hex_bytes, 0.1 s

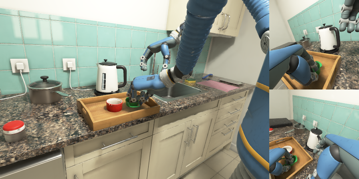R 128 163 922, -15 94 -30, -90 0 44, 106, tips 26 9 198, 37 141 200, 7 141 200, -22 142 194. L 44 330 779, -17 93 34, 97 21 -10, 2, tips 26 -60 197, 41 -88 200, 11 -88 199, -19 -69 90. Camera 380, 2 32 95, 100 -7 0

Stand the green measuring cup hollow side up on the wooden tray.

7FF8008008008008004F48008008008008008008008008008008008007F8806812800800800FFF7F383281A7FF7E980F8027E780D800800800
